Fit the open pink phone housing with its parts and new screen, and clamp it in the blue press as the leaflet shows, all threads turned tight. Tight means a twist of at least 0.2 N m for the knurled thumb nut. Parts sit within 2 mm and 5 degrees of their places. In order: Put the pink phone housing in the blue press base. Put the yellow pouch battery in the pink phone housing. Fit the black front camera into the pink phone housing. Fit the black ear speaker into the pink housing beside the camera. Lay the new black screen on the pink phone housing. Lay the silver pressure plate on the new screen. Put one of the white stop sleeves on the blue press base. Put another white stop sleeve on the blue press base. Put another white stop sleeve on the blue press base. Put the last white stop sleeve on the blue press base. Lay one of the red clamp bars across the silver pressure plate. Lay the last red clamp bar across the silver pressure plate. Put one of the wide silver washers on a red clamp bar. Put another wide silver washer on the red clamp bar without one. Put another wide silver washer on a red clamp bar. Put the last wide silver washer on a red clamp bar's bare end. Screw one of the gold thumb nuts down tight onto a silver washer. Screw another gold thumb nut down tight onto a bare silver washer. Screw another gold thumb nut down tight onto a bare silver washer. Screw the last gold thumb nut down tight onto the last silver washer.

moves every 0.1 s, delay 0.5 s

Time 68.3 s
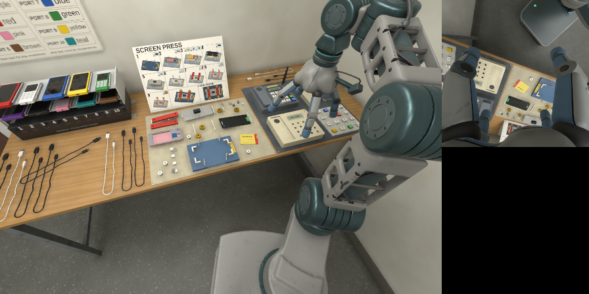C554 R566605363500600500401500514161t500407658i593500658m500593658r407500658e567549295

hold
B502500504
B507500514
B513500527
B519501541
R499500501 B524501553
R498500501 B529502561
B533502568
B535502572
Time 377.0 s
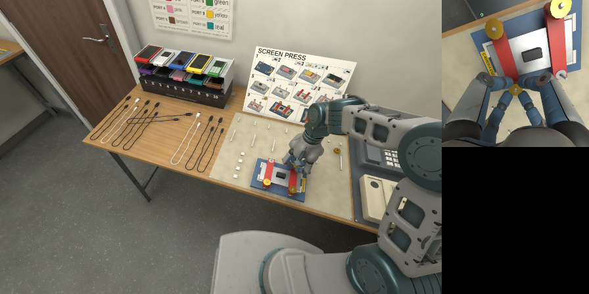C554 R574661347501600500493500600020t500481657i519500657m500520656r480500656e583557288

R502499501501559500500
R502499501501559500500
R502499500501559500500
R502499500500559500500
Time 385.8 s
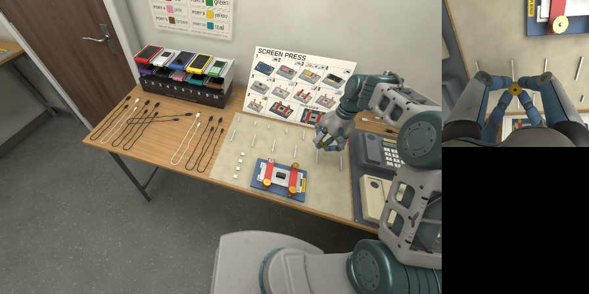C554 R601652366500600501451500587022t500480656i519500657m500520657r479500657e594564298

R461499491500446500500
R461500491500446500500
R461501491500447500500e487500497
R462502491500449500500
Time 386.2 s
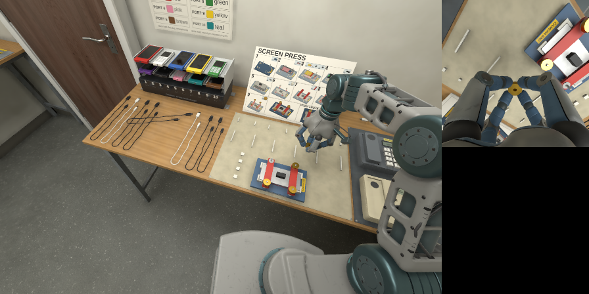C554 R585649362500600500404500528022t500480656i519500657m500520657r479500657e588561294

R466504492500457500500
R471506494500466501500
R478508495500478501500
R485508496500488500500
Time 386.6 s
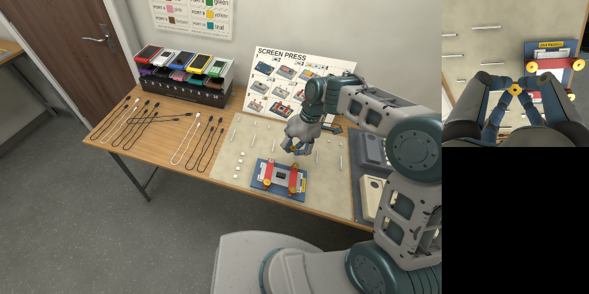C554 R569649359500600500412500452022t500480656i519500657m500520657r479500657e582558292

R492506498500495500500
hold
hold
hold
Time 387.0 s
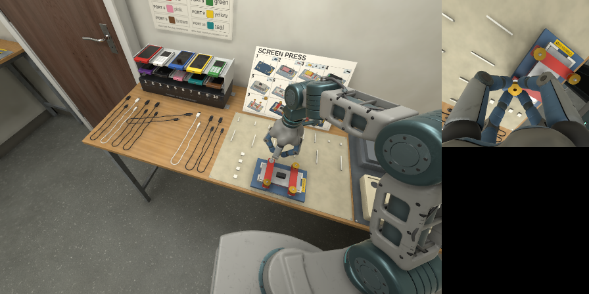C554 R556651355500600500453500412022t500480656i519500657m500520657r479500657e578558292

hold
R501503500
R501505500
R500506500
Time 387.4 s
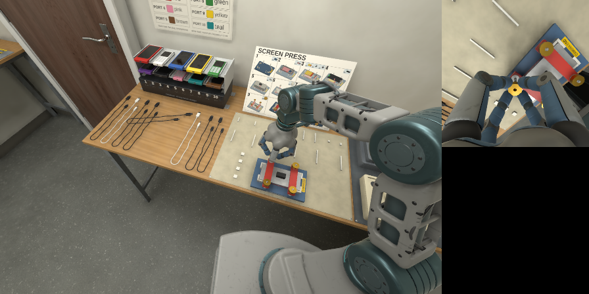C554 R553653355500600500460500408022t500480656i519500657m500520657r479500657e576559293

R500506500
R500505500
R500504500
R500504500
R500504500
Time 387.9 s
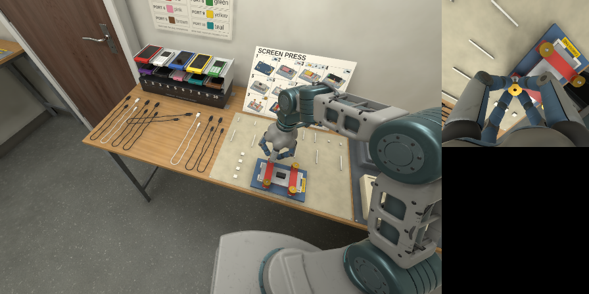C554 R553654355500600500460500409022t500480656i519500657m500520657r479500657e576559293

hold
hold
hold
R500503500
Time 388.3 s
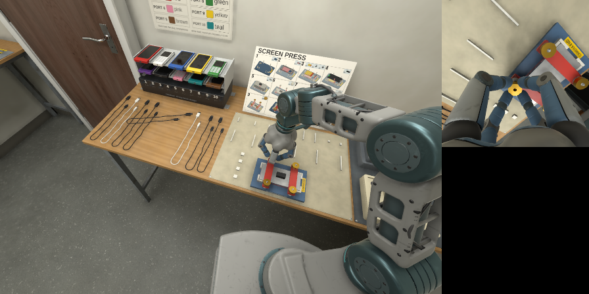C554 R553656355500600500460500409022t500480656i519500657m500520657r479500657e576559294

R500506500
R500507500
R500505500500504499500
R500503500500524499500
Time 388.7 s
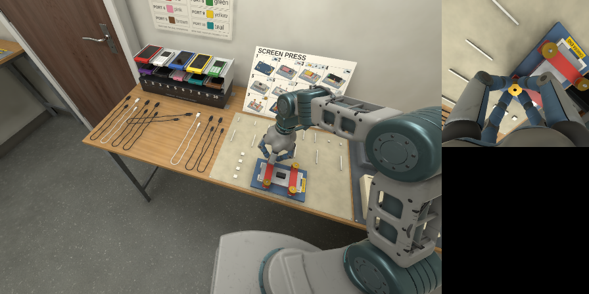C554 R553657355500600500460500409022t500480656i519500657m500520657r479500657e576560294

R500502500500546500500e499504499
R500502500500558500500
R500502500500561500500
R500502501500561500500
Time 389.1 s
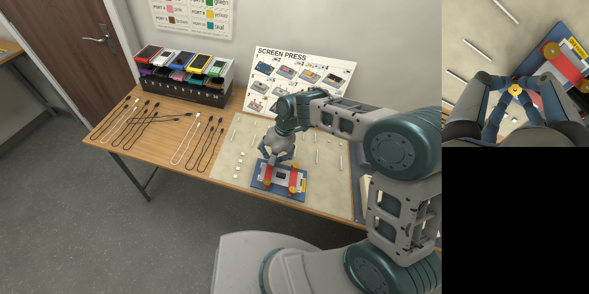C554 R553660355500600500459500409022t500480656i519500657m500520657r479500657e575560295

R500502500500560500500e499504499
R500502500500560500500i479500489m499478488r524500486
R500502500500561500500
R500502501500561500500
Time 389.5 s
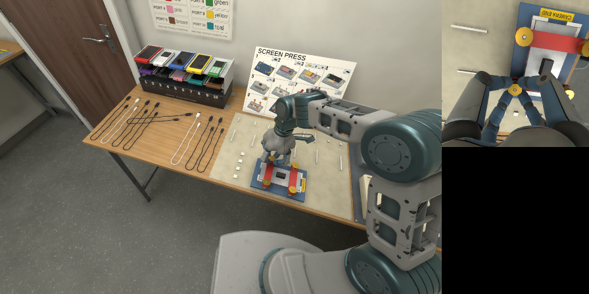C554 R553660355500600500412500452021t500480656i519500657m500520657r480500657e575561295

R500501501500560501500m499478488e500504499
R500501501500560501500m499478488
R500502500500561500500m499479489
R500502501499561500500m499478489
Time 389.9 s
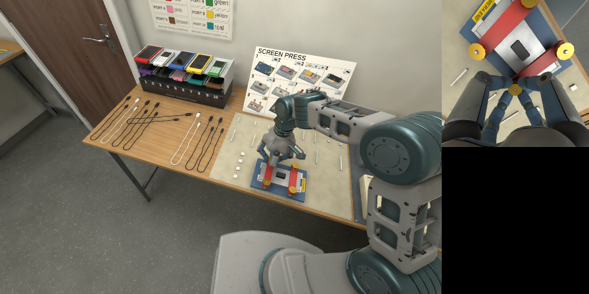C554 R553660355500600501407500536021t500480656i520500657m500520657r480500657e575562295

R500501501500560501500m499479489e500504499
R500501501500560501500m499479489
R500501501500560500500m499479489
R500502501500560500500m499479489e499504499
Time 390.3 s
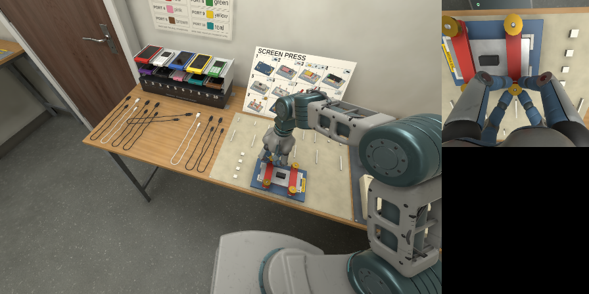C554 R553660355500600500468500595021t500479656i520500657m500520657r480500657e574563294

R500501501500560500500m499479489r524500487
R500501501501561500500m499479489
R500501501500561500500m499479488
R500501501501560500500m499479488e498506497
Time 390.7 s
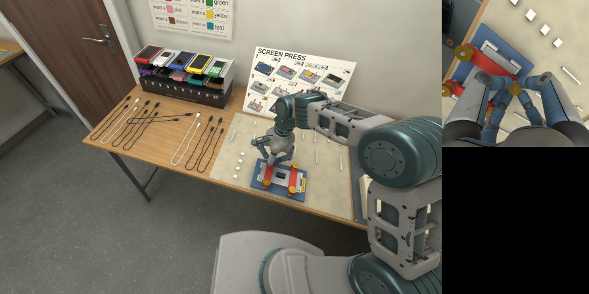C554 R553660355500600500552500585021t500479656i520500657m500519657r480500657e574564294

R500501501500560500500m499479489
R500501500501561500500m499479488
R500502501500557500500t500510495i484500492m499484491r518500490
R500501501500539500500t500503499i495500498m500494498r506500498
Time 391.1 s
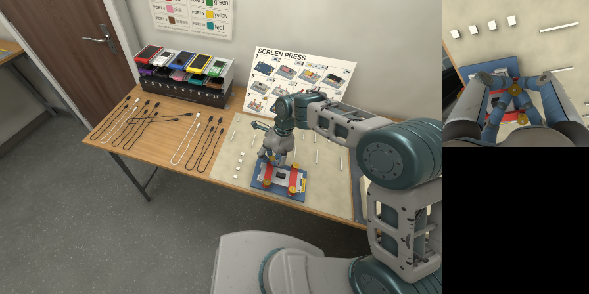C554 R553660355500600500599500515021t500479656i519500657m500519657r479500657e574565294

R500501501500519500500t500499500i501500500m500501500r499500500
R500501501501506500500t500496500i503500500m500503500r497500500
Rt500495500i505500500m500504500r495500500
R500501500500500500500t500491501i510500500m500509500r492500500
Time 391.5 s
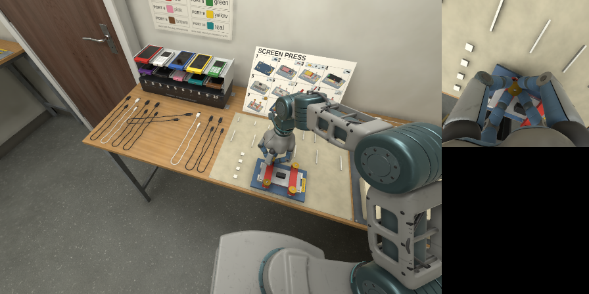C554 R553660355500600500575500434021t500480656i519500657m500520657r479500657e574566293

Rt500494501i508500500m500509500r493500500
Ri505500500m500505500r496500500
R500500500500493500500
R500500500500470500500
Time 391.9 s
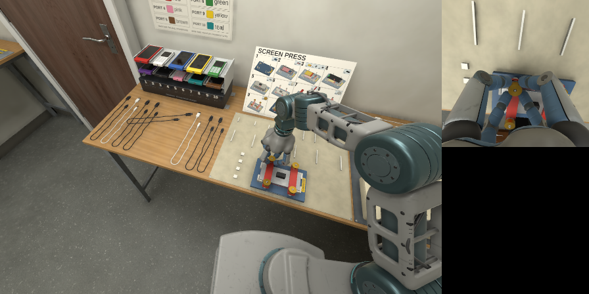C554 R553660355500600500555500417027t500477656i522500657m500523658r476500658e574566293

R500500500500449500500e500500500
R499500500500439500500
R500500500500438500500
R500500500500438500500
